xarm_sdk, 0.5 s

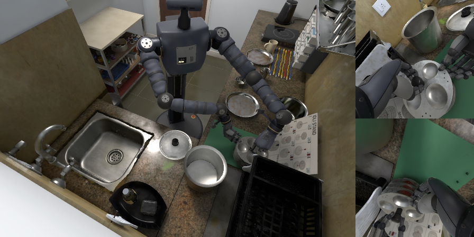R 627 181 115, 81 55 -21, -17 -12 -98, 0, tips 15 41 123, 20 52 124, 4 53 124, -13 53 121, -28 52 109. L 700 231 149, 0 -1 -100, -49 87 -1, 23, tips 23 -27 124, 21 -67 125, 3 -63 124, -10 -41 57, -22 -41 52. Base. Camera 1012 -303 1028, -56 16 -81, 26 96 1
right.set_servo_cartesian([627.2, 181.3, 115.2, -102.0, -0.3, -55.4])
right.set_gripper_position(0)
right.move_thumb(14.7, 41.5, 123.3)
right.move_index(20.2, 52.4, 124.5)
right.move_middle(3.8, 52.9, 124.2)
right.move_ring(-12.8, 53.5, 121.5)
right.move_little(-27.7, 51.5, 108.9)
left.set_servo_cartesian([700.2, 231.0, 148.9, -179.7, 0.0, -150.5])
left.set_gripper_position(200)
left.move_thumb(22.9, -27.5, 123.7)
left.move_index(21.5, -67.4, 125.4)
left.move_middle(3.5, -62.7, 124.4)
left.move_ring(-10.3, -41.4, 56.7)
left.move_little(-21.5, -40.6, 51.7)
base.move(0.0, 0.0, 0.0)

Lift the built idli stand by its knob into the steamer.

right.set_servo_cartesian([628.2, 180.2, 115.9, -102.0, -0.1, -55.4])
right.move_thumb(18.7, 67.5, 110.3)
right.move_index(19.2, 34.4, 115.5)
right.move_middle(4.8, 41.9, 117.2)
right.move_ring(-11.8, 48.5, 118.5)
right.move_little(-28.0, 51.6, 108.8)
left.set_servo_cartesian([699.2, 230.3, 148.6, -180.0, 0.3, -152.7])
left.set_gripper_position(69)
left.move_thumb(10.8, -67.4, 103.7)
left.move_index(20.2, -41.7, 115.4)
left.move_middle(4.9, -44.6, 115.4)
left.move_ring(-10.3, -43.5, 55.6)
left.move_little(-21.6, -41.9, 50.5)
base.move(-0.1, 0.0, 0.0)
